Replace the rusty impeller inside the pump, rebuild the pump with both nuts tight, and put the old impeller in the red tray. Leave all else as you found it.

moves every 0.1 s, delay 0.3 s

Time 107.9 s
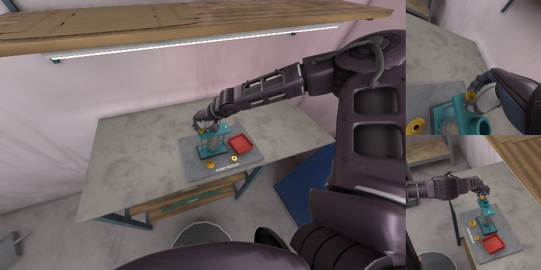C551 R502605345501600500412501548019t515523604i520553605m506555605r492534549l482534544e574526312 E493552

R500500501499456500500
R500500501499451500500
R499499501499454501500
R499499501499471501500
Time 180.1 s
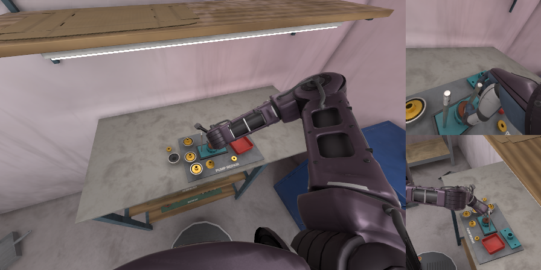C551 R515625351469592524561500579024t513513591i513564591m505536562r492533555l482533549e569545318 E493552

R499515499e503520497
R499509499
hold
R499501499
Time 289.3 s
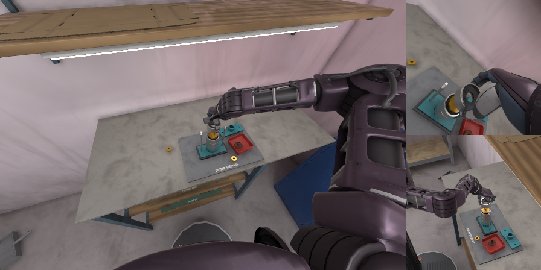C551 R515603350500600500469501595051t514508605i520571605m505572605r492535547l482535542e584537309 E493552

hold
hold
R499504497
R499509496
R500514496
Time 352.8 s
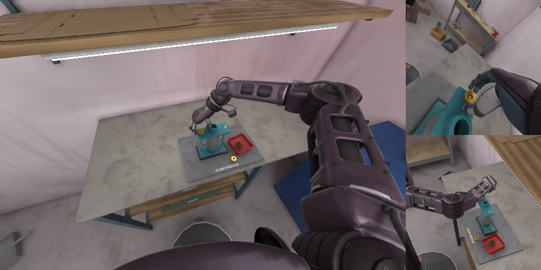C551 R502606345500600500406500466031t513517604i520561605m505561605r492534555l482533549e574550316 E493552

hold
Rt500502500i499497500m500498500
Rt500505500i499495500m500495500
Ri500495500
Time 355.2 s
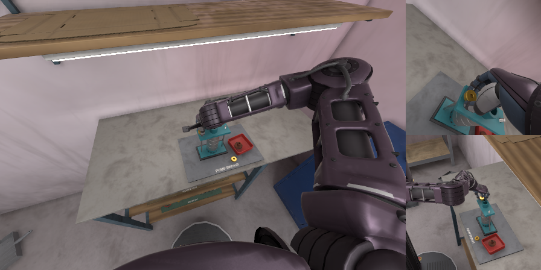C551 R502607345499600500488500599020t513523604i520555606m505556605r492534549l482535544e568536317 E493552

R499498497500527499500
hold
R500499497499502500500
hold
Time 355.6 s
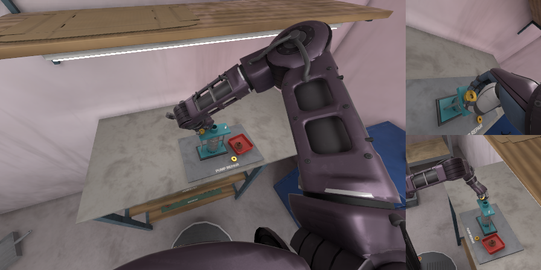C551 R502607345499600501557500582020t513523604i520555606m505555605r492535547l482535543e543524318 E493552

Rt501507498i499494498m500496498
Rt500501500i500499500m500499500
R499499498500499500500t499498500i500502500m500502500
Rt499496500i500504500m500504500
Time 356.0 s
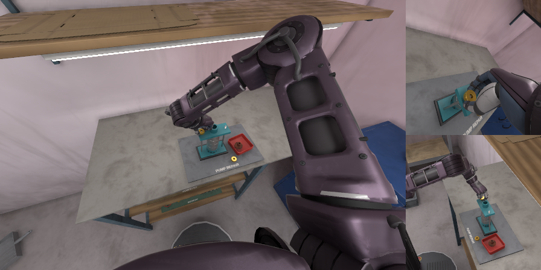C551 R502607345499600500564500577020t514523604i520555606m505555605r492535547l482535543e541523317 E493552

R499499498500492500500t499495500i499506500m500505500r500500501l500499501e502495498
R499499499500472499500t500497500i499506500m500504500r500498503l500500502
R499499499500455499500t500499500i500502500r500499505l500499503
R500500498500448500500r500499503l501497503e551509499
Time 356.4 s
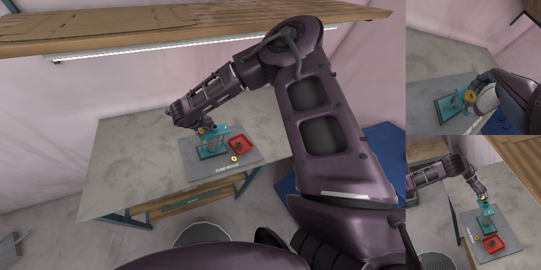C551 R502607345499600500562500578026t513519604i521558606m505558606r492535547l482535543e541523317 E493552

R500500498500447501500r500500502l501498504e565528499
R500500499500447500500r500501503e566531494
R501500500500447500500r500500504l500500502e555525489
R499500499500447500500r500500503
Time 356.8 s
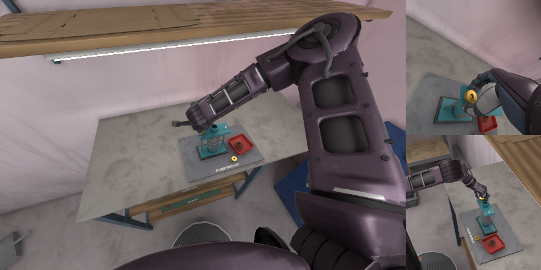C551 R502607345500600500504500600032t513517604i520562606m505561606r492534551l482533547e553522317 E493552

R498499499500452500500l500500501
R498499499500464501500
R498499500500474501500
R499499500500479500500e488483499
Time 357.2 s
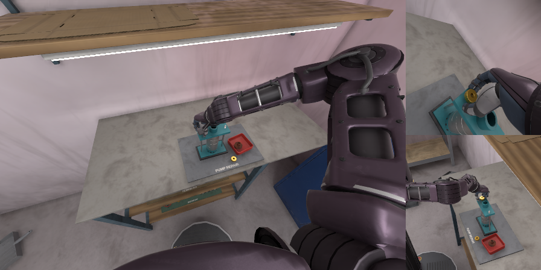C551 R502607345501600500434501575031t513518604i520561606m505562606r492534555l482533549e573531313 E493552

R499498501501480500500
R499499500501477500500
R500500499500470500500e527557503
R501500498500464500500e518563504
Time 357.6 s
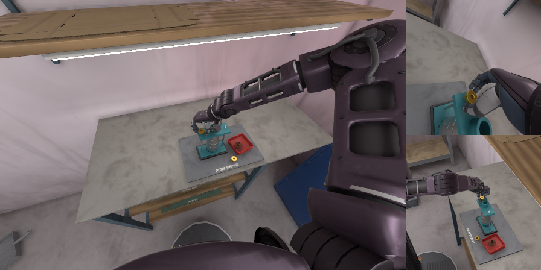C551 R502607345500600500411500546031t513518604i520561606m505562606r492534555l482533550e571523312 E493552

R501500499500458500500
R498500499500451500500
R496499498500458501500
R497499498500478501500
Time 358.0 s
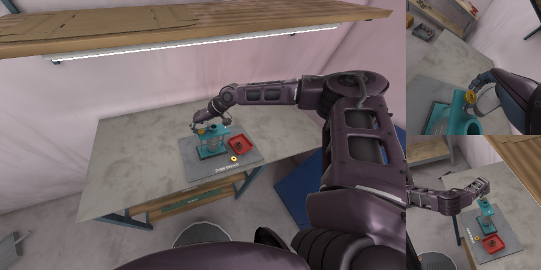C551 R502607345500600500400500503031t513518604i520561606m505562606r492534555l482533550e578541313 E493552

hold
R501499498
hold
hold
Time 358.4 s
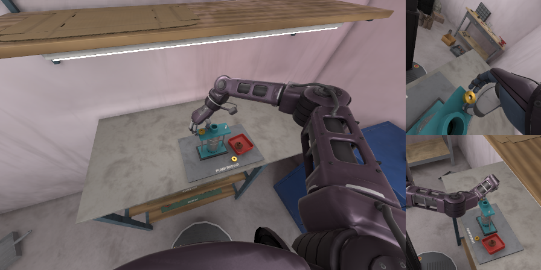C551 R502607345499600500409499458031t513517604i520561606m505562606r492534555l482533550e573551316 E493552

Rt500505500i500493499m500494499
R499500499
Ri499494500m500495500
R499500499500501499500t500499500i499495500m500496500
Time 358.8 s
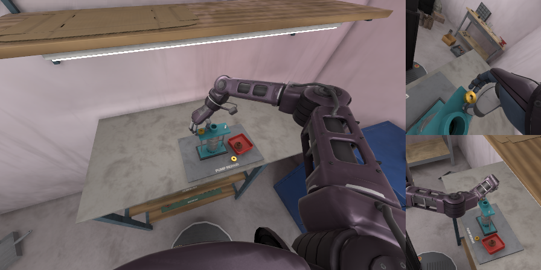C551 R502607345499600500409499458031t513518604i520561606m505561606r492534555l482533550e572551316 E493552

Ri500495500m500501500
R499500499501504500500t500506499i500498499m500498499
R500500499501522500500t501513497i499497498m500496498r500500498l500500498e516492494
R500500499500540500500t501511498i499498499m500497499l501500498
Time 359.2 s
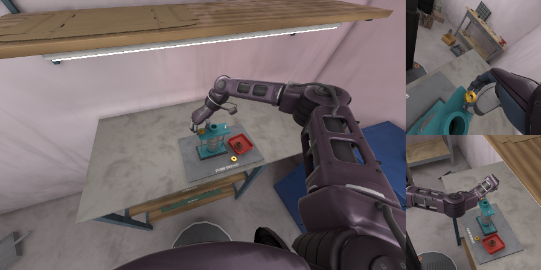C551 R502607345500600500409500459023t513519605i520554606m505556605r492534555l482533550e572551317 E493552

R500500499500544500500t501508498r500500497e520476489
R499500499500540500500t501508498i499495499m500496499l501500498e508467493
R498500499500536500500t502509498i499494498m500495498r500500498e496458496
R498499499500532501500t502510498i499493498m500494498r500500498l500500498
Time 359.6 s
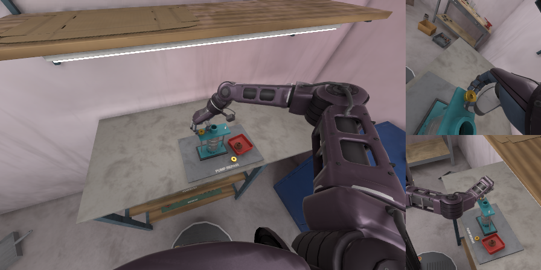C551 R502608345500600500400500495021t512522604i520555605m505556605r492534553l482533548e577548314 E493552

R499499498500529501500t502512497i499493498m500494498r500500498l500500498e489470498
R499500498499527500500r499500498
R499500498499530500500t503513496m500493497r499500498l500501498
R500500499500540500500r500501498
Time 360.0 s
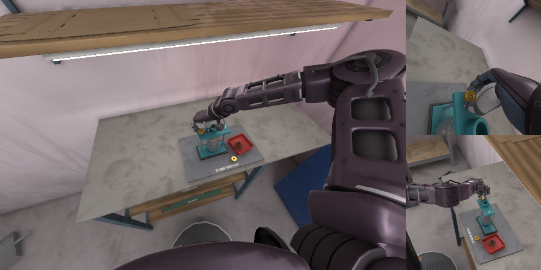C551 R502607345500600501410500543020t512522604i520554605m505555605r492534551l483533546e577532312 E493552

R499499499501549500500t504513497e490518509
R499499499501554500500t504512497i498492498r500501499l500501499
R498499499500554500500e465502514
R499499498500554500500e451484512
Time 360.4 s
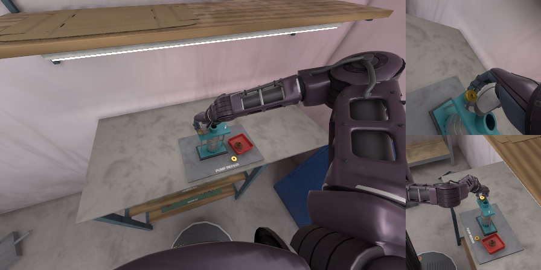C551 R502607345500600500441500581020t512523604i521555605m505556605r492534548l482534544e576533313 E493552

R499499498500554499500e439468507
R499499498500554499500r500501499l500501500e433465501
R499499498500550499500e439472496
R499499498500531499500e461483495
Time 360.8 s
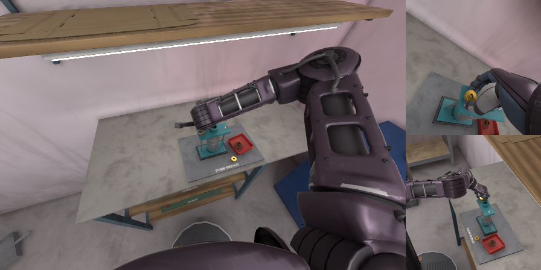C551 R502607345499600500513500599020t513523604i520555605m505556604r492535548l482535543e563533317 E493552

R499499498500512499500
hold
hold
hold
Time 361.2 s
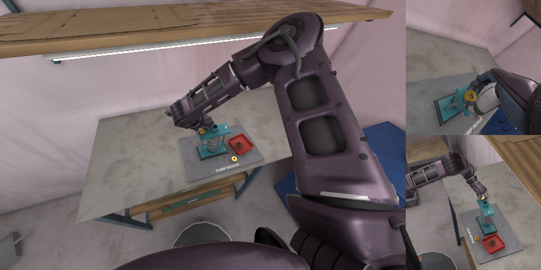C551 R502607345500600501563500578020t513523604i520555605m505556604r492536547l482535543e541522317 E493552

R499499498t501512497m500493498
Rt501506499i499496499m500497499
Rt500499500i500501500m500501500
Rt500498500i500502500m500502500
Rt500496500i500504500m500504500
Rt500495500i500506500m500505500r500500501l500499502
R499498499m500505500r500499503
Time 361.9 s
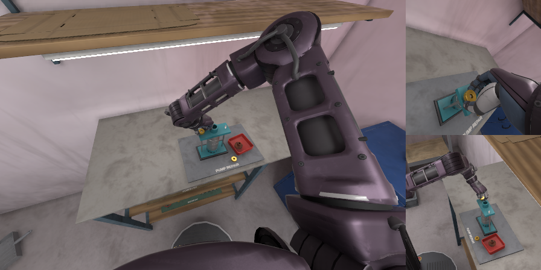C551 R502607345500600500564500577022t513522604i520556606m505557605r492536547l482535543e539522317 E493552

R499493499m500502500r500497504l501498504
R500486499500499500500r500499505l500499503
R503476498500495500500i500499499l500500503
R507470496500489500500t499500500r500501503l500500502e520476489
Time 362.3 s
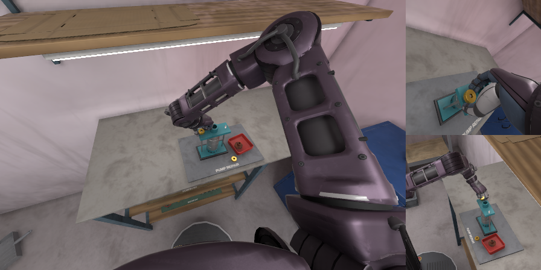C551 R502607345500600500564500577033t513517604i520562606m505562605r492535549l482534545e539522317 E493552

R513478494500480500500r500500502e527475487
R519490493500473500500l500500501e535483488
R521500493500469500500r500500501l500500501e544495491
R522504493500468500500e555511494
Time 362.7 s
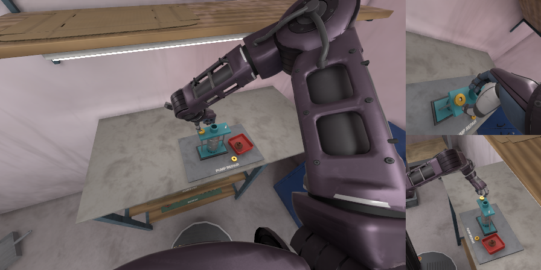C551 R504597345500600500555500584033t513517604i520562605m505562605r492534554l482534548e544516314 E493552

R521505493500468500500l501499501e564525493
R521505493500468500500e567534488
R521505493500468500500e565537482
R521504493500468500500e558536476
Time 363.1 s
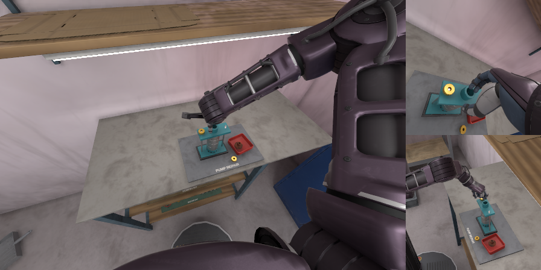C551 R513597342500600500513500599033t512517604i520562605m505562605r492534555l482533549e562513311 E493552

R521504494500468500500e552534471
R521505493500468500500e544531469
R521505493500468499500e536525470
R521504494500468499500e529519472
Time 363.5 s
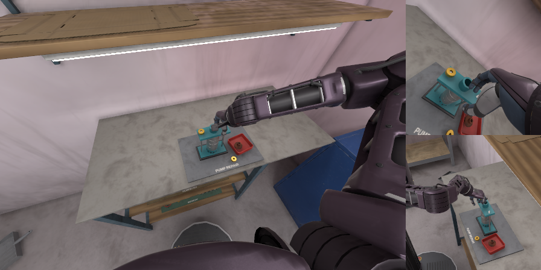C551 R522599340500600500467500595033t512517604i520562605m505562605r492534555l482533550e588527304 E493552

R521504494500468500500
R521505494501468500500
R521509494501467500500
R519516494500469500500
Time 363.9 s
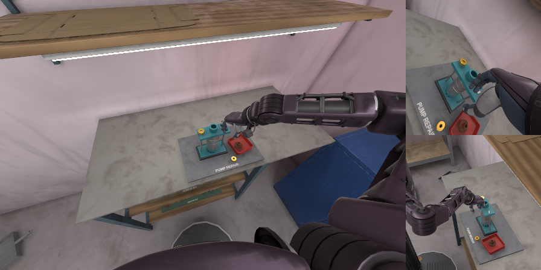C551 R531601337500600500429500570033t512517604i520562605m505562605r492534555l482533550e603538292 E493552

R513531495500477500500
R506545497500487500500
R501553499
R499553499e490517515
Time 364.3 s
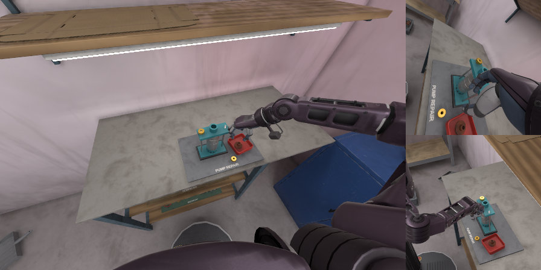C551 R540606335499600500406499534033t512517604i520562605m505562605r492534555l482533550e608542286 E493552

R499549499501500499500
R499543499
R499532499
R499519499
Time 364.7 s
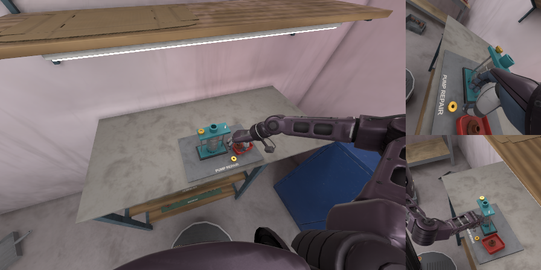C551 R541628335499600500404499527033t512517604i520562605m505562605r492534555l482533550e606550290 E493552

R499508500
hold
R499500499
hold
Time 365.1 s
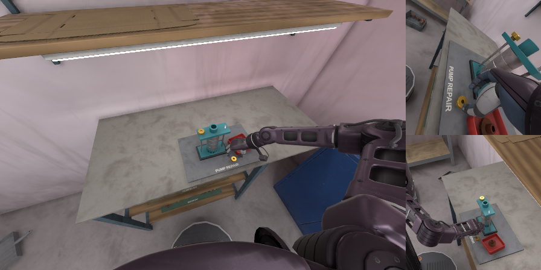C551 R541640335500600500404500527033t512517604i520562605m505562605r492534555l482533550e602557294 E493552

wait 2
R500503499500499500500
R500507498499499500500
R500512498
R500515499
R500514499
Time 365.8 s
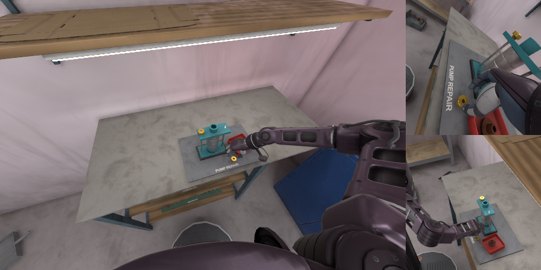C551 R541641335500600500404500527033t512517604i520562605m505562605r492534555l482533550e602558294 E493552

R500510499
R499505499
hold
hold
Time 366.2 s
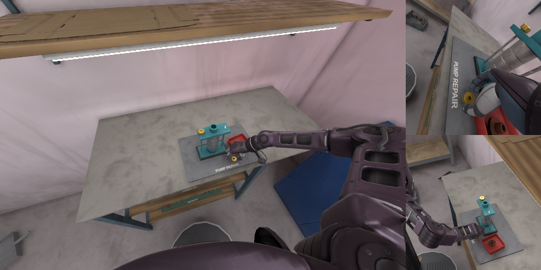C551 R542647335500600499404500526033t512517604i520562605m505562605r492534555l482533550e601561295 E493552

hold
Rt500505500i500497500m500496500
hold
Ri500497500m500496500
Rt500504500i500497500m500496500
